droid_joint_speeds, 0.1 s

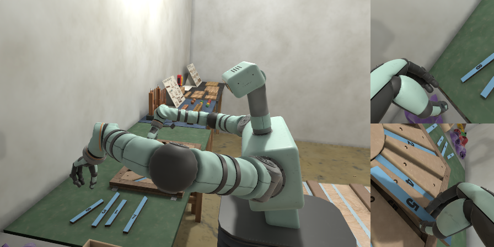R joints 61 68 -33 75 131 -87 -47, 613 -335 62, 20 -3 -98, 17 99 1, 13, tips 13 26 104, 18 51 105, 3 52 104. L joints 126 80 -104 102 105 -60 58, 612 249 196, 0 1 -100, -98 18 0, 26, tips 13 -20 104, 18 -58 105, 3 -59 105. Torso joints 145. Base. Camera 184 867 638, 19 -93 -32, -98 -21 4

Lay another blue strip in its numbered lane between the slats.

[0.07, -0.02, -0.11, -0.05, 0.03, -0.08, 0.19, 1.00, 0.000, 0.000, 0.000, 0.000, 0.000, 0.000, 0.000, 0.000, 0.000, 0.00, 0.00, 0.00, 0.00, 0.00, 0.00, 0.00, 0.67, 0.000, 0.000, 0.000, 0.000, 0.000, 0.000, 0.000, 0.000, 0.000, 0.000, 0.000, 0.000, 0.00]
